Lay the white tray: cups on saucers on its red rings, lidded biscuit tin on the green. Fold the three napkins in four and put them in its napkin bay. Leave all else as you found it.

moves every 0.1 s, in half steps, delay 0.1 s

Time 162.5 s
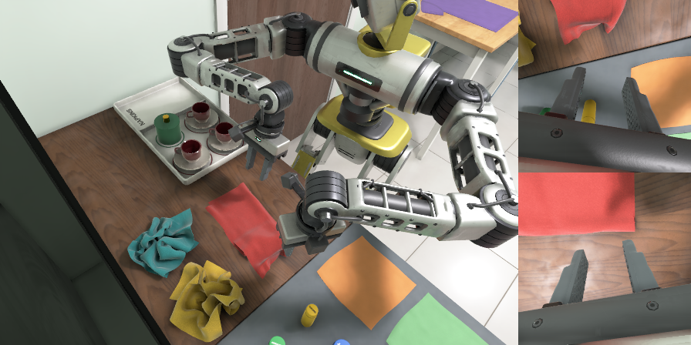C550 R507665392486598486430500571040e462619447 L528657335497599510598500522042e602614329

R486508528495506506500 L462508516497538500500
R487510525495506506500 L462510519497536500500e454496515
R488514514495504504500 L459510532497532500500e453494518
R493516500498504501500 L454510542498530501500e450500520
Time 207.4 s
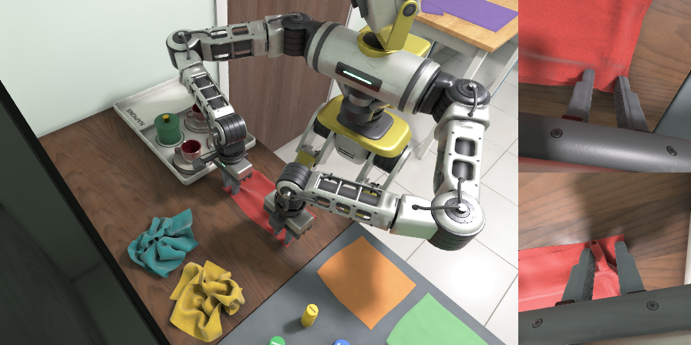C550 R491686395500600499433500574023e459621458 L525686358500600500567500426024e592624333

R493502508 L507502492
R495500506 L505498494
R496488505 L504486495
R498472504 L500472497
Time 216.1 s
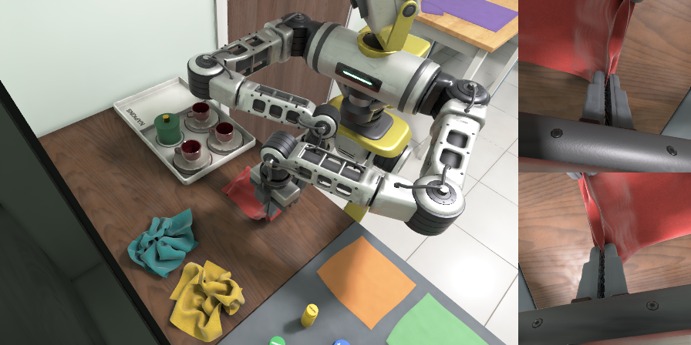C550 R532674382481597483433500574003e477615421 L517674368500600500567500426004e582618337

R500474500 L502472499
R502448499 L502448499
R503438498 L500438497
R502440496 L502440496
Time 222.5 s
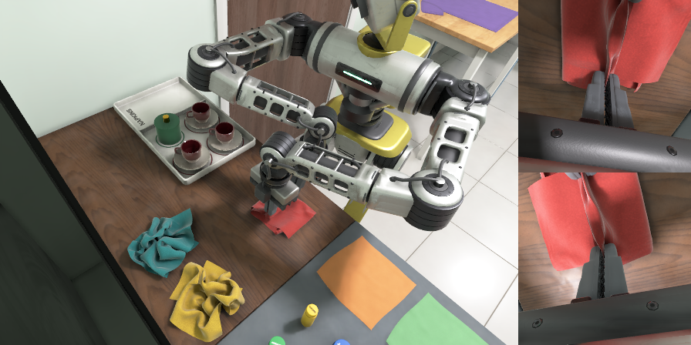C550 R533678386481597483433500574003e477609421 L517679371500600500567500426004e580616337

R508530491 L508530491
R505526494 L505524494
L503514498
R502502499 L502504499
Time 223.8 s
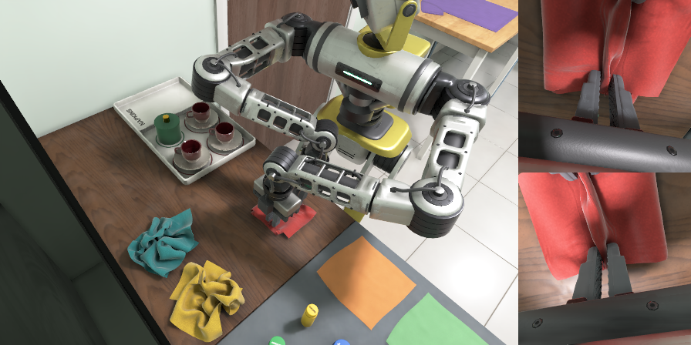C550 R535685384481597483433500574008e480615418 L519686369500600500567500426010e582620336

R507500492500500500509 L508500494500500500509
R505500494 L507500492
R505500494500500500509 L507500492500500500509
R507500492 L507500492
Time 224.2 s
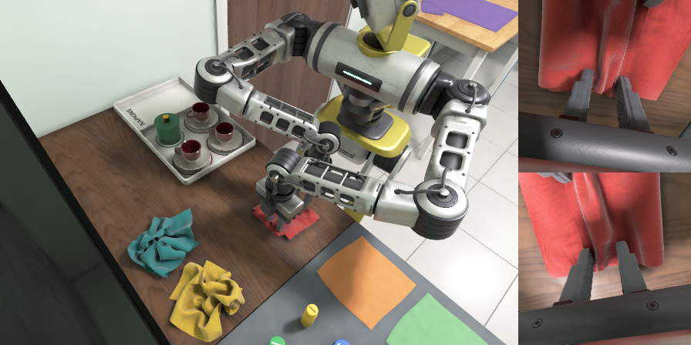C550 R536685382481597483433500574026e481615417 L520686367500600500567500426026e584620335

R507500492500500500508 L505500494500500500509
R505502494 L505500494
R505502494500500500509 L507500492500500500508
R507500492 L507500492
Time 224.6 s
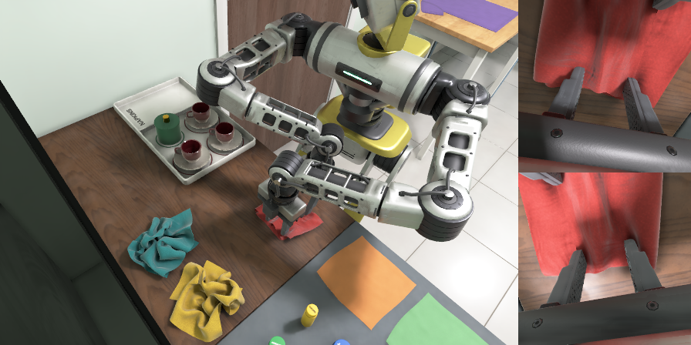C550 R537685380481597483433500574043e483615416 L522686366500600500567500426044e586620335

R507498492 L505498494
R505486496 L502486496
R502472499e498478501 L502474499e502492499
R500466500e498474501 L500466500e499476498
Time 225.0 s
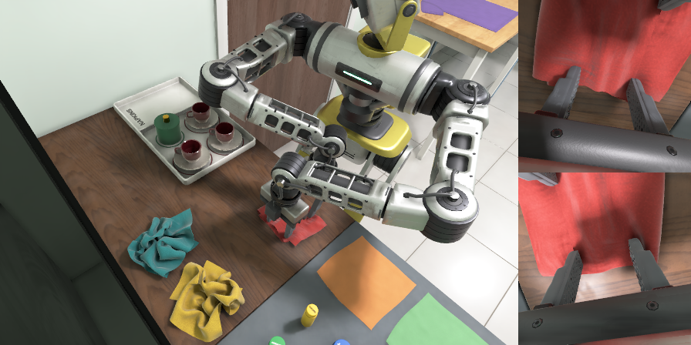C550 R539684379481597483433500574052e484615415 L523685365500600500567500426052e587619334

R498468501 L500468500
R498480501 L500480500
hold
hold
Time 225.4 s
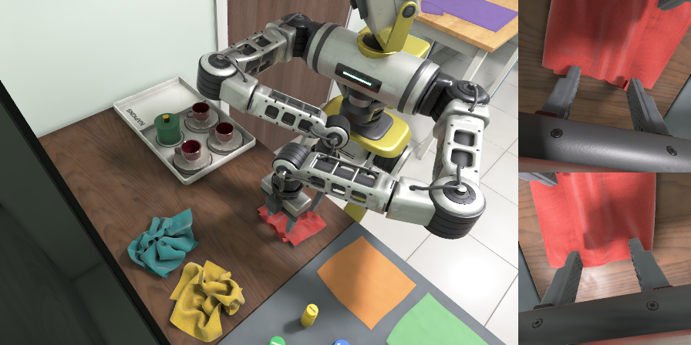C550 R538678379481597482433500574052e483611415 L523679365500600500567500426052e588615333

hold
R502502499500500500505 L502488473500490500500
R502502496500500500511 L504478446500480500500
L505472434500478500500
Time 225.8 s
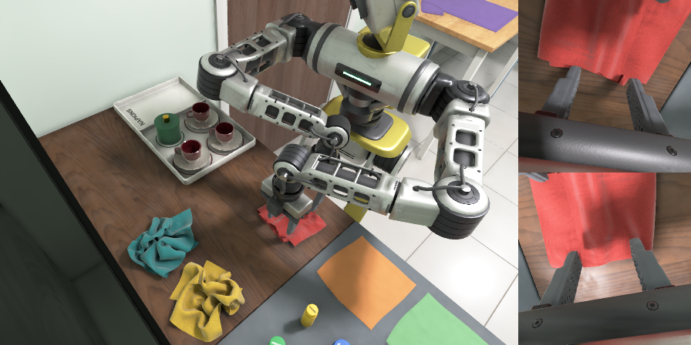C550 R539678379481597483433500574063e483611415 L523677361500600500571500429052e589615333

R502500496500500500506 L506474435500478500500
L504474436500476500500
R503500498500500500506 L506472435500476500500
R503502498 L506472435499478498500
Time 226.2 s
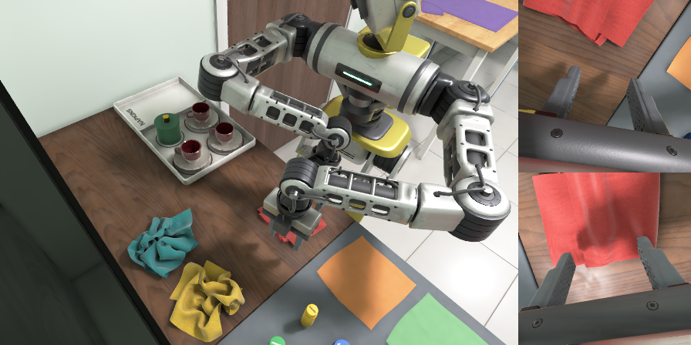C550 R539678378481597483433500574075e484611415 L524671346500600500582500443052e594612331

R502502496500500500504 L508474438499478498500
R497502492504500495500 L518476451502474499500
R493502488508500491504 L530476467503470500500e534486492
R492502486510502490500 L535478473504468499500e537482492
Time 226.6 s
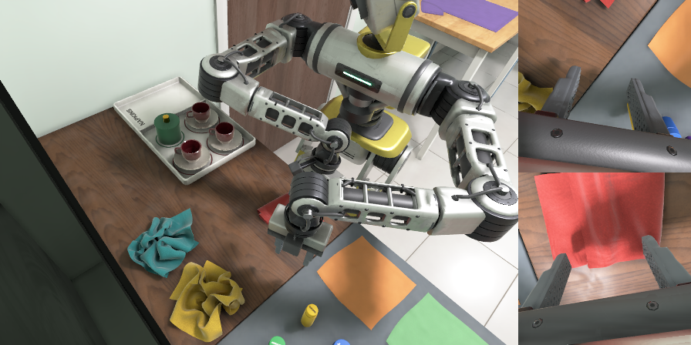C550 R539678377483597485433500574083e484611415 L528665335500600501591500459052e599610330

R493504488510500490503 L538478474504468499500
R492504486510500490500 L538478474504468499500
R492502486510500490504 L536478475504468499500
R492502486510500493500 L536478475504468499500
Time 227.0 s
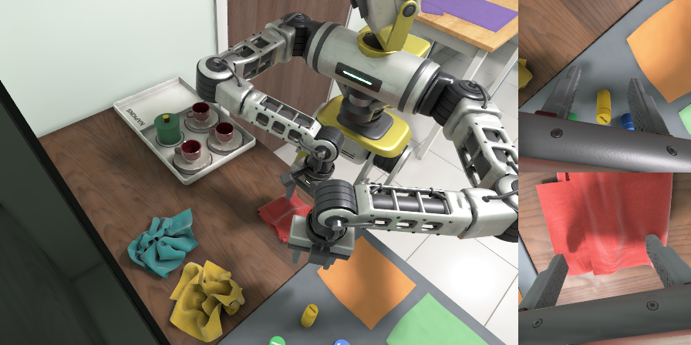C550 R537679374490599492433499574090e482613416 L536660329500600504599501483052e607607328

R492504486510500493504 L537476472504468499500
R493504488510500490500 L537476472506468498500
R493502488510500490500 L533480474506470498500
L521488484502482499500
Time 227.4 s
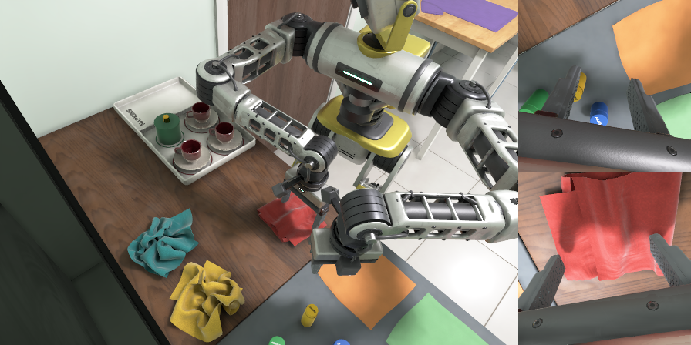C550 R535680371497600500433498574094e482615416 L544655323499600508600500507052e615606327

hold
hold
hold
R500510500
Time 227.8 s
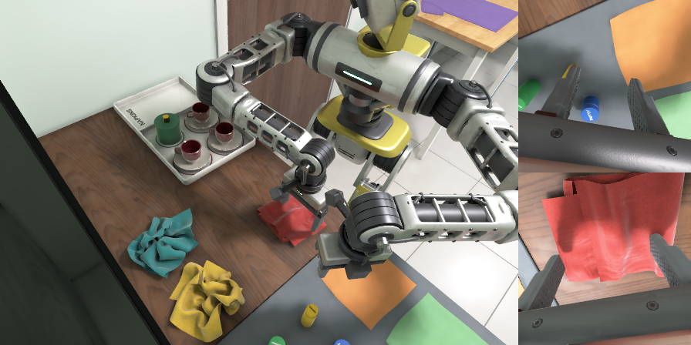C550 R535680370498600502433498574094e482616416 L546654322499600508599500513052e618606327

R500518500
R500522500
R499520498
R499516498
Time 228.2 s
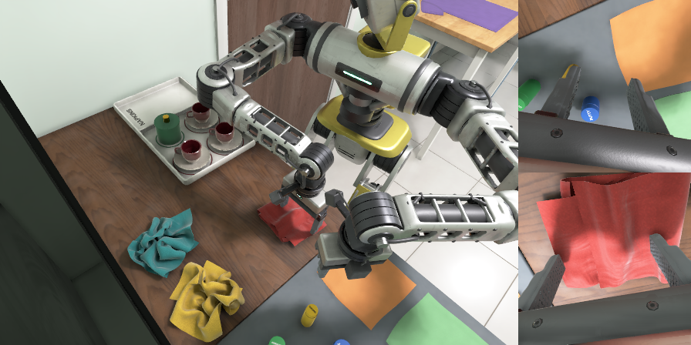C550 R535684370498600502433498574094e482618416 L546654322499600508599500512052e617606327

R500512500
R500510500
R500508500500500500494
R502504499
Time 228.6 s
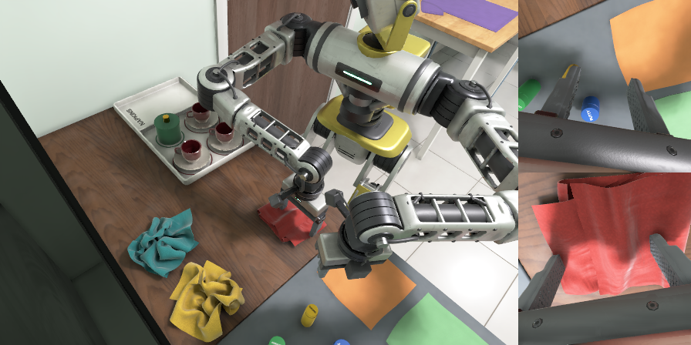C550 R535686370498600501433498574092e482619416 L546654322499600508599500512052e617606327

R502504499501502502497
R502504499
R502502499501500502496
R503504498
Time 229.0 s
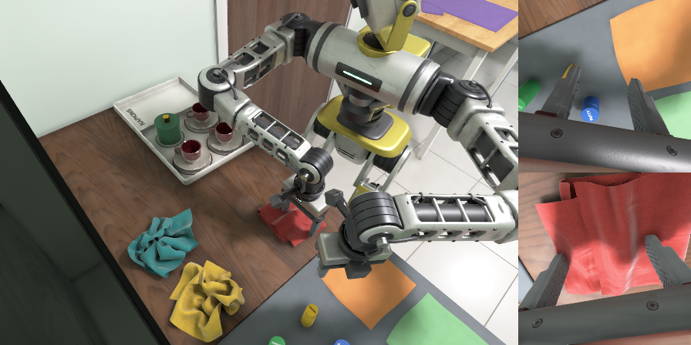C550 R536686370498600501433498574081e483620416 L546654322499600508599500512052e617606327

R503504498503500500496
R503504498
R502502496501500502496
R502504496
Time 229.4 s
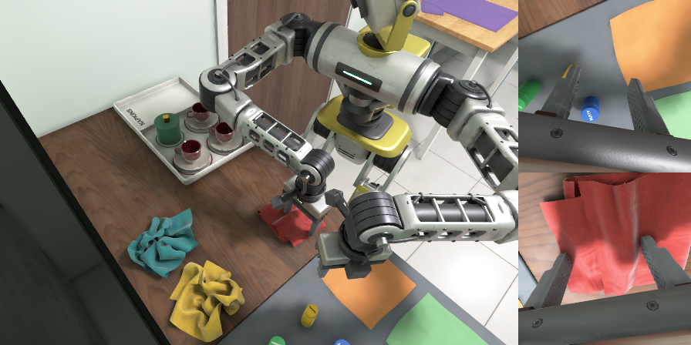C550 R536686369498600502433497574073e484620415 L546654322499600508599500512052e617606327

R503504498
hold
hold
hold
R502504499500500500496
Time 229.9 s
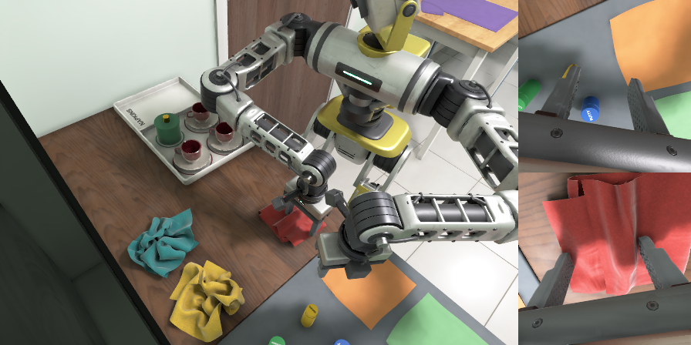C550 R537686369498600502433497574073e484620415 L546654322499600508599500512052e617606327

R502504496500500500490
R502502496501500502496
R503502498501500502497
R503502498
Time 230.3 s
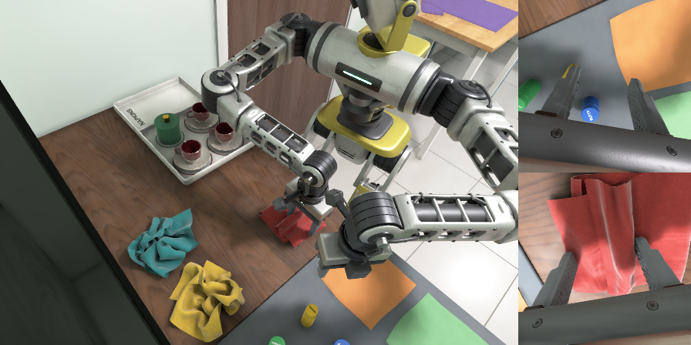C550 R537686368498600502433497574065e485620414 L546654322499600508599500512052e617606327

R502504496501500502496
R502502496
R503502498501500502496
R505504496 L500500500
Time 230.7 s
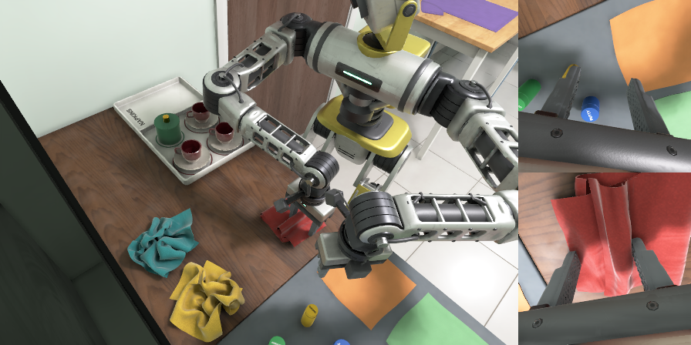C550 R538686367498600502433497574053e486620413 L546654322499600508599500512052e617606327

hold
R502502499
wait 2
R500496500
R498488501
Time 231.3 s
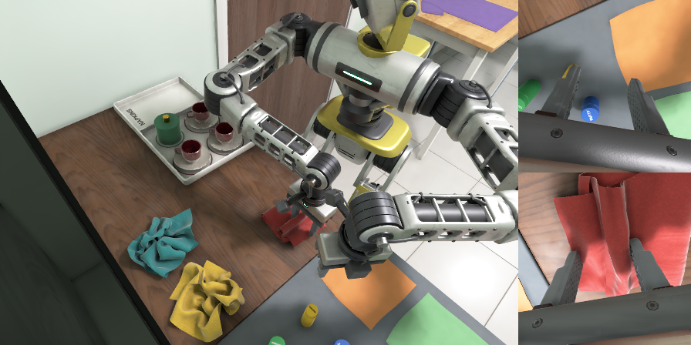C550 R539686367497600502433497574052e487620413 L546654322499600508599500512052e617606327

R498482501e498486501
R497482502500500500490e496484501
R490484510498500497492e483488513 Le498498501
R481484517495500494492
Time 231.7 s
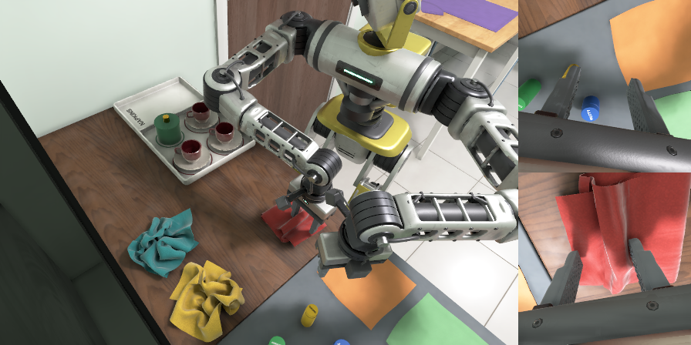C550 R538683367497600502433497574043e486617413 L546654322499600508599500512052e617606327

R475484519492500493500
R474492522492500493483
R473496523492500493500
R473500523492500493488
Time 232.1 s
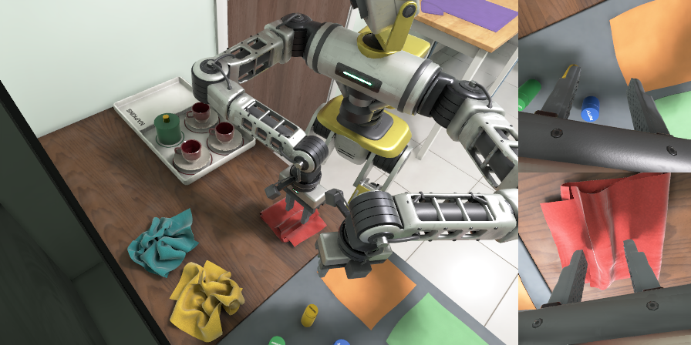C550 R533680371502600497433503574028e478617420 L546654322499600508599500512052e617605328

R473506521492500493500
R475510517492500493500
R484508512496500495500
R495504504
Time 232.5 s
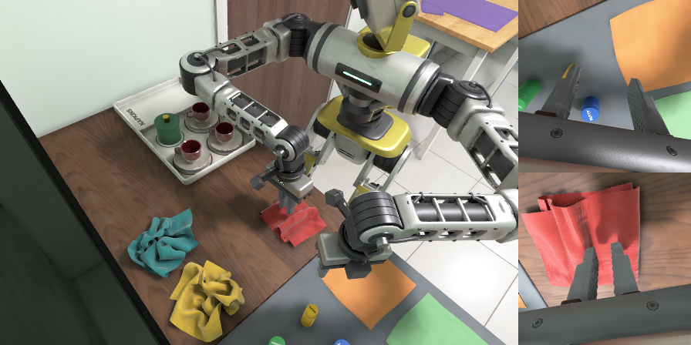C550 R527681376507599491434511574016e471618429 L546654322499600508599500512052e618605328

hold
hold
R500512500
R500524500
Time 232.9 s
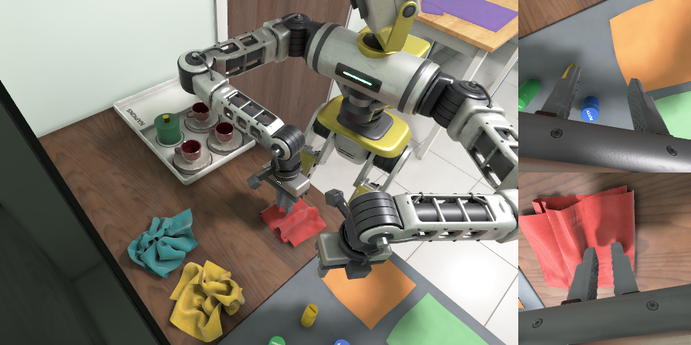C550 R527681376508599491434512574016e470619430 L546654322499600508599500512052e618605328

R500524500
R499514498500500500505
R500506497501500502500
R503504498502500503506
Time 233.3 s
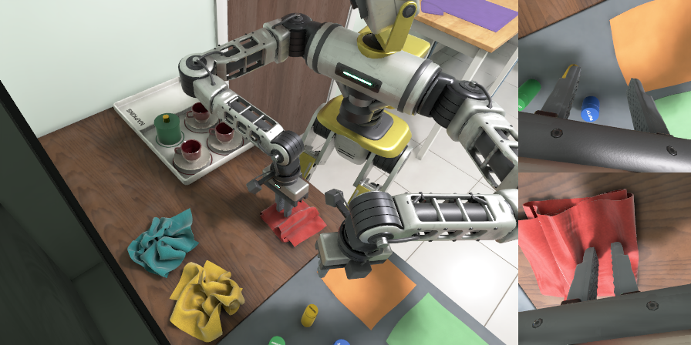C550 R527686376508599491434512574020e470621430 L546654322499600508599500512052e617605328

R503504498504500505500
R503504498504500502505
R504502495504500502500
R504502495502500503505
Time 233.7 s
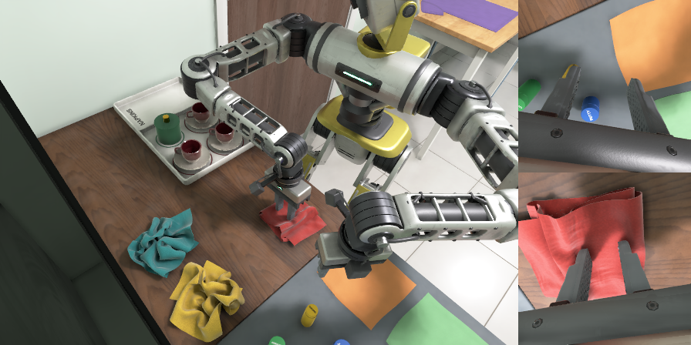C550 R527686375506600493433509574031e472621428 L546654322499600508599500512052e617605328

R506502495501500502500
R505502496501500502505
R504502495
R504502495500500500506
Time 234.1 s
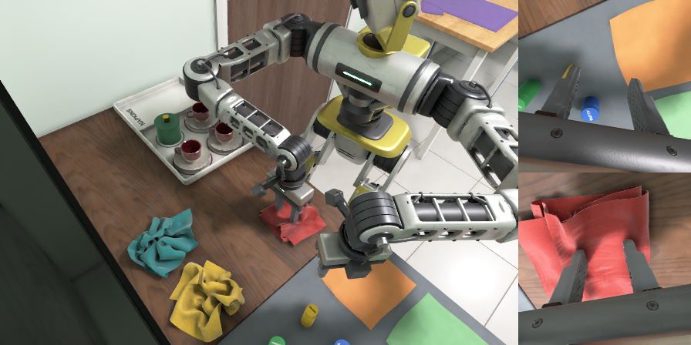C550 R528686374504600495433506574041e474620426 L546654322499600508599500512052e617605328

R504502495502500499500
R505502496503500500504
R505502496
R505502496500500500505
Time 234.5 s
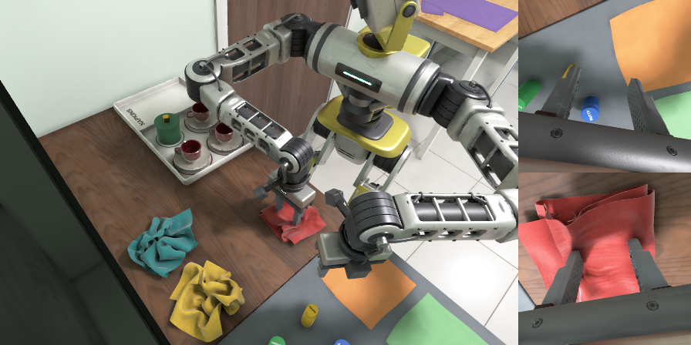C550 R529686373503600496433505574051e475621424 L546654322499600508599500512052e617605328

R504502495
R504502495500500500500e505494494
hold
hold
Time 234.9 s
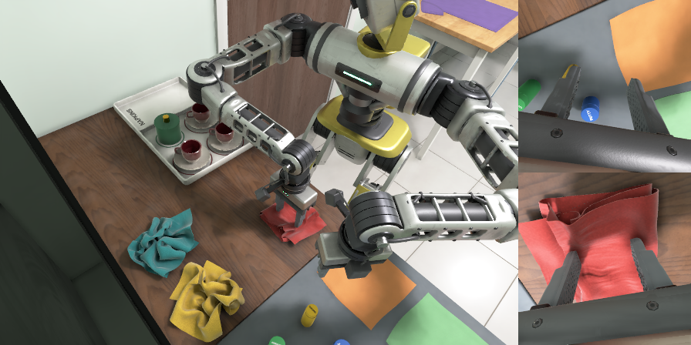C550 R530686373503600497433504574056e476620423 L546654322499600508599500512052e617605328

hold
hold
R500492500
R500484500500500500497
R495486506501500502500
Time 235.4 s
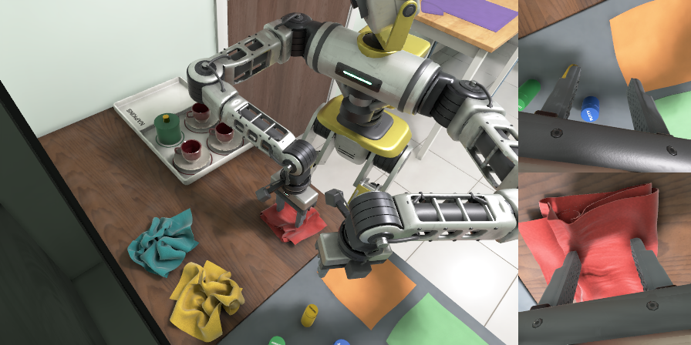C550 R530685372503600497433504574056e476619423 L546654322499600508599500512052e618605328

R491496514502500503500
R488500517504500505500
R487502515505500504500
R493506510
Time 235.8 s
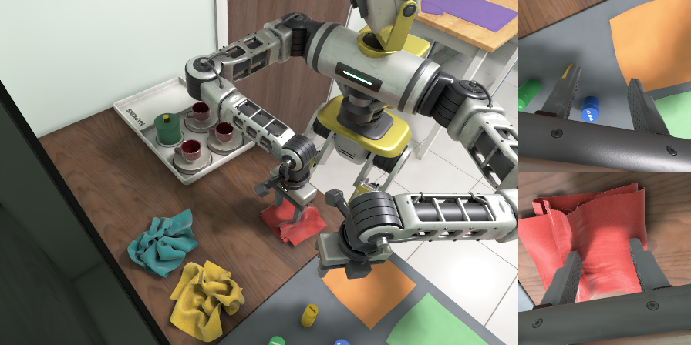C550 R528684375501600498433502574053e475618424 L546654322499600508599500512052e618605328

R498512504500500500497
R500514500
R500512500500500500495
R498506501
